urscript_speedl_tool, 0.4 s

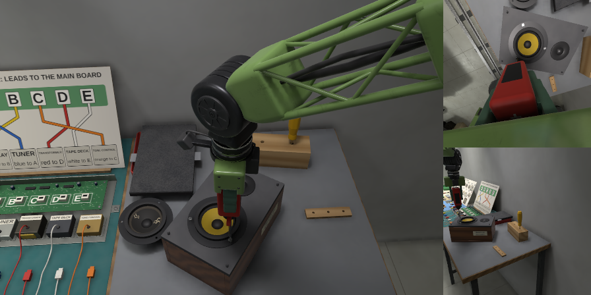R 5 562 405, -1 100 0, 9 0 100, 41. Base. Camera 840, -2 72 69, 100 2 0

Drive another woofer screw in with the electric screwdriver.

speedl(in_tool([-0.001, -0.002, 0.028, 0.00, 0.00, 0.00]), a=5)
rq_move(177)
set_base([0.000, 0.000, 0.000])
